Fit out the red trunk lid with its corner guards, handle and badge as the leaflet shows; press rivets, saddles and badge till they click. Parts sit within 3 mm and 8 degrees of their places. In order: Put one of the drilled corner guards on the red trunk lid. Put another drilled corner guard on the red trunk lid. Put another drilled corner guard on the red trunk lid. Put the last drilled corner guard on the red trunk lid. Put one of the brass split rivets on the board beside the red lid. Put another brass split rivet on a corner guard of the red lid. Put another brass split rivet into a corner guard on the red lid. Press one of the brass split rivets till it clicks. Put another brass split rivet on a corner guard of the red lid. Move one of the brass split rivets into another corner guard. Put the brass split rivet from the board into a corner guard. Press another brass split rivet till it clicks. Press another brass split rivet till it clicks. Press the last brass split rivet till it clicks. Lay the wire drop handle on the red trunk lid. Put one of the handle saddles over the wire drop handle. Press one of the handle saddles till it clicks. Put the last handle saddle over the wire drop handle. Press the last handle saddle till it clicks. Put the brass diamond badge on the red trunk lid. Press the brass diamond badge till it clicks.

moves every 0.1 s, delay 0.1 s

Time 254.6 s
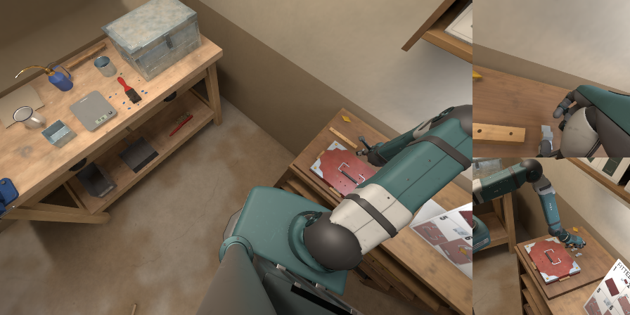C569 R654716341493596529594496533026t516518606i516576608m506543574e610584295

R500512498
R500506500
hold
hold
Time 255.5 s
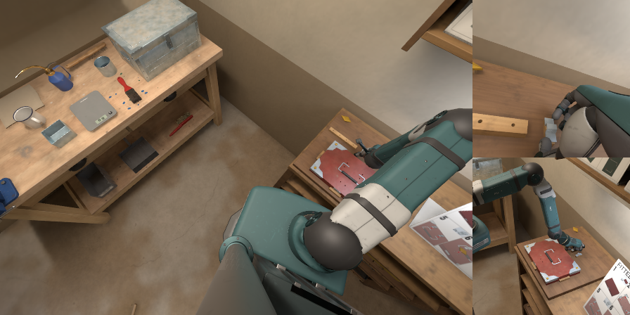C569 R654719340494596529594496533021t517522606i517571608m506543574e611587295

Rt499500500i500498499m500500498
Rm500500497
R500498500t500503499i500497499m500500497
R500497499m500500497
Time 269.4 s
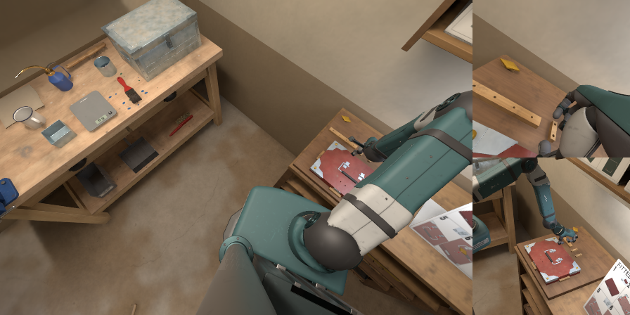C569 R642709344495599511580497559025t516518607i517574607m507543574e603575297

R500501575501491500500
R501506568501493500500
R501512559501495500500
R500513544501496500500
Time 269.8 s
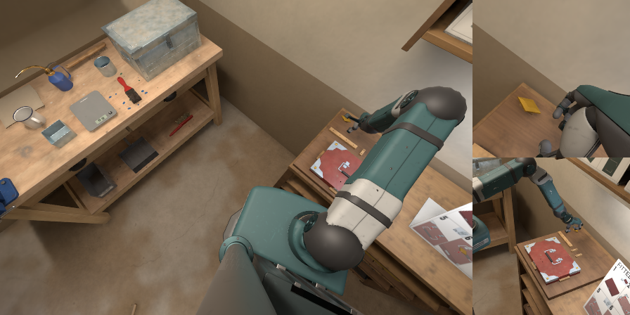C569 R643710375494599510572498569025t516519606i517574607m507543574e598586307

R499511526
R500507511500499500500
hold
R500500501
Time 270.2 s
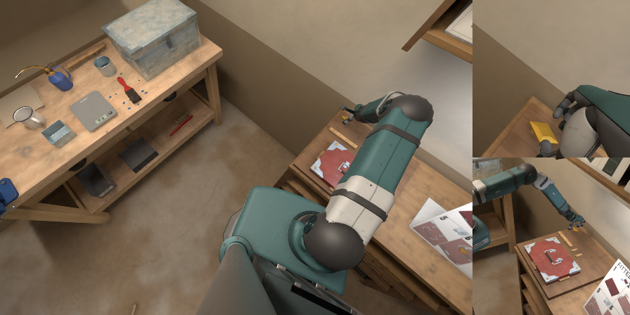C569 R643715387493599510569498572025t516519606i517574607m507543574e596597312

hold
hold
R500508500501500500500
R499514500
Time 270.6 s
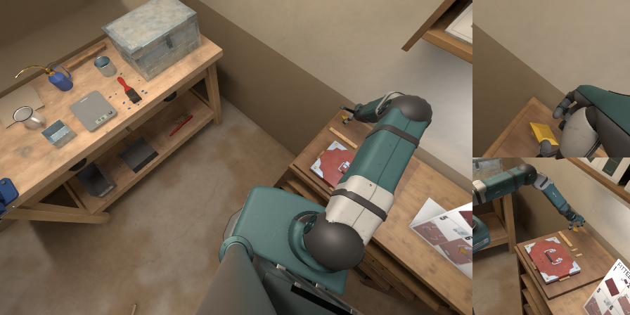C569 R643715388493599510569498572025t516519606i517574607m507543574e596597312

R499512500
R500505500
R500502499
hold
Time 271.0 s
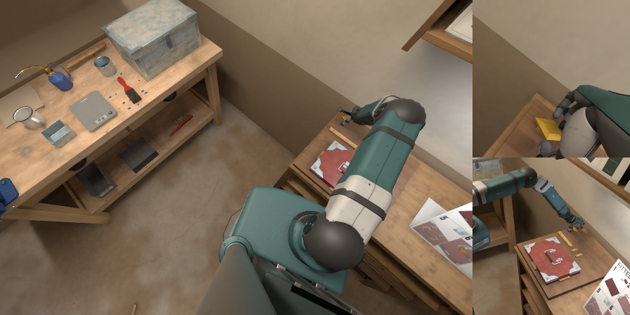C569 R643719388493599511569497572025t516519606i517574607m507543574e596601312

hold
Rt501505500i501495500
hold
Ri500495500
Ri500495500
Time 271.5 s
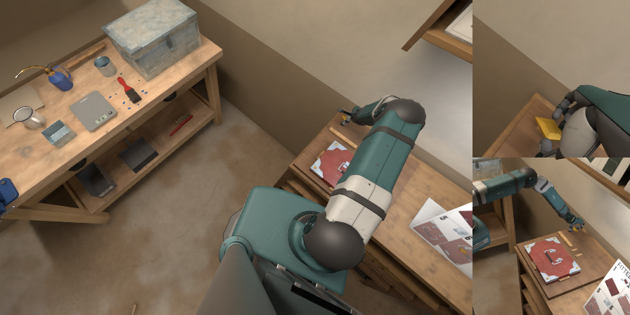C569 R643719388493599511569497572020t517522606i517571607m507543574e596601312

Ri500495500
Rt499499500i500499500
Rt500502499i501498499m500500498
Ri500499499m500500497
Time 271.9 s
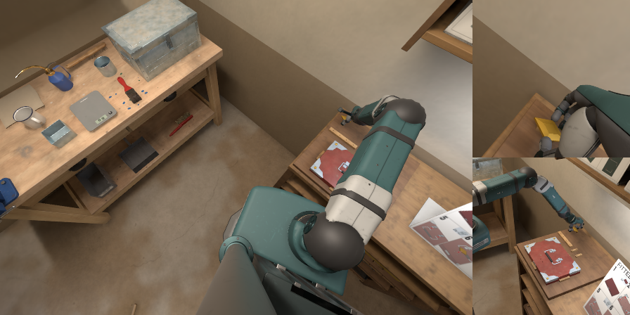C569 R643719388493599511569497572018t517522607i517568608m507543574e596601312

R500499500t500504499i500496499m500500497
R500498500i500496499m500500497
R500497500t500503499m500500497
R500497500m500500497
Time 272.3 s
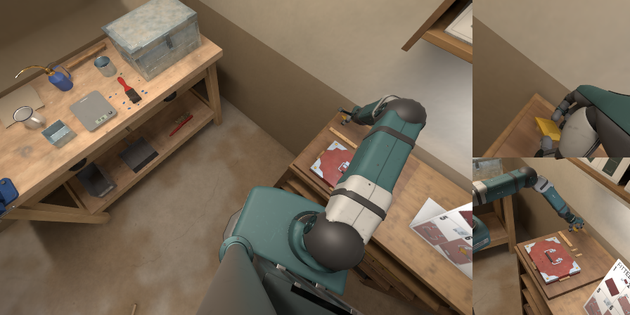C569 R643719388493599511569497572017t517524606i517568608m507543571e596601312

R500498500i501495498m500500497
Rt500502499i501496498m500500497
Rt500501499m500501498
Rm500501500
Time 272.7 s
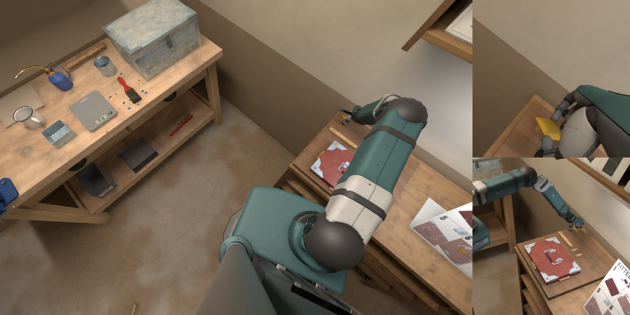C569 R642718388493599511569497572017t517524607i517568608m507543566e596600312

Ri500497499m500500501
R500496500500500500500
R500489499
R497480490500500499500
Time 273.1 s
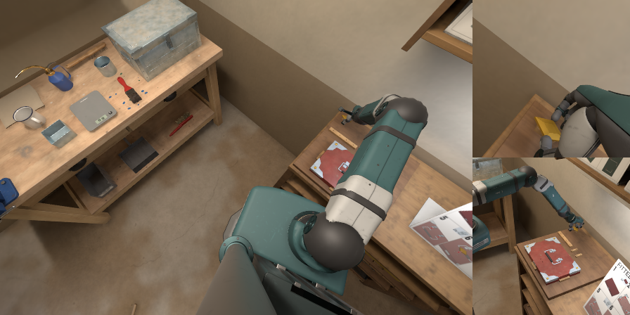C569 R642717388493599511569497572017t517524606i517568608m507544567e596598312

R493472474499499498500
R488474457498498497500
R484484444497498496500
R482494436497498496500i501496499m500500501
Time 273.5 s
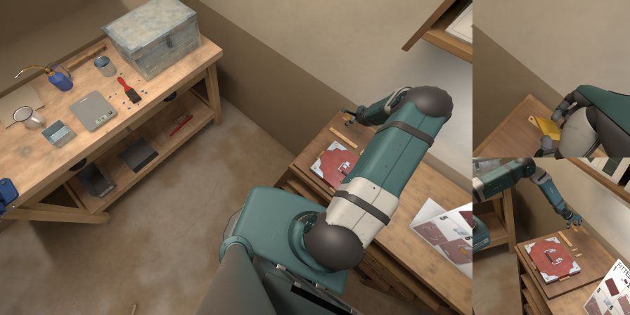C569 R640708378496599510568496573017t517524606i517568608m507544567e596584308

R481499434497499496500i501496498
R482501433497499496500t499502499i501495498m500500499
R482501433496499496500t499503499m500501498
R482501433496500496500
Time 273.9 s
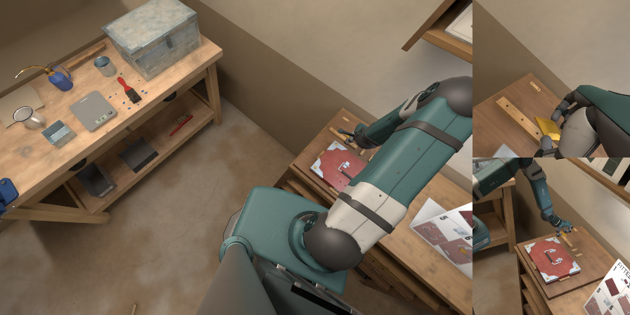C569 R632706350502600507566493574017t517524606i517568608m507544568e597572301

R482501433496501496500m500501498
R482502433496501496500
R483502436496502496500
R485505442496503497500
